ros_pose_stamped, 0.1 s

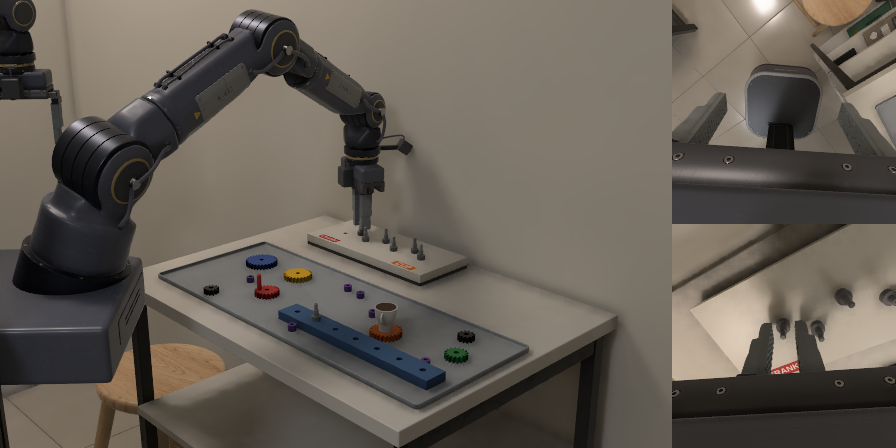R 492 -592 53, 0 0 -100, -94 -34 0, 21. L 445 27 242, 0 0 -100, 0 -100 0, 110. Base. Camera -1173 -499 615, 95 -2 -32, -3 -100 -1
right_pose: {position: {x: 0.4918, y: -0.5924, z: 0.0527}, orientation: {x: -0.818, y: 0.575, z: -0.001, w: 0.002}}
right_gripper: {position: 0.0207}
left_pose: {position: {x: 0.4450, y: 0.0269, z: 0.2424}, orientation: {x: -1.000, y: 0.000, z: 0.001, w: 0.001}}
left_gripper: {position: 0.1100}
base: {forward: 0.0000, left: 0.0000, turn_left: 0.000}

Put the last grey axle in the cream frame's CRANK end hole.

right_pose: {position: {x: 0.4757, y: -0.5886, z: 0.0782}, orientation: {x: -0.818, y: 0.575, z: 0.000, w: 0.001}}
left_pose: {position: {x: 0.4451, y: 0.0271, z: 0.2423}, orientation: {x: -1.000, y: 0.000, z: 0.000, w: 0.000}}
base: {forward: -0.0001, left: 0.0000, turn_left: 0.000}
